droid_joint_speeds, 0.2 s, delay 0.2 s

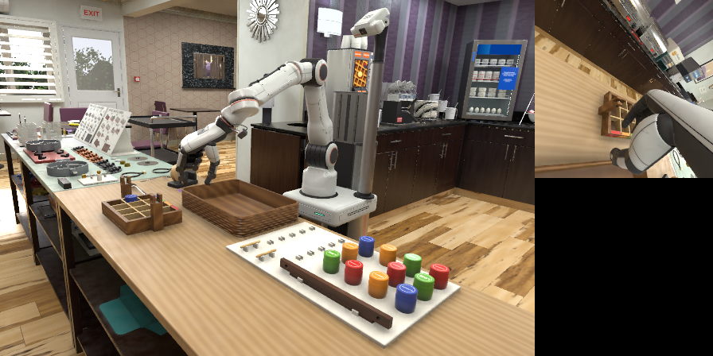R joints -9 14 97 -61 61 42, 677 -32 937, -8 -23 -97, 86 -51 5, 31, tips 21 30 177, 21 103 178, 9 61 105, -14 57 94, -30 56 84. Torso joints 374. Base. Camera 1314 938 1248, -68 -69 -25, -72 70 3

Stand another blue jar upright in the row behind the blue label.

[-0.56, -0.07, 0.10, -0.19, 0.49, 0.59, 0.77, 0.000, 0.000, 0.000, 0.000, 0.000, 0.000, 0.000, 0.000, 0.000, 0.000, 0.000, 0.000, 0.000, 0.000, 0.000, 0.000, 0.000, 0.000, 0.00]
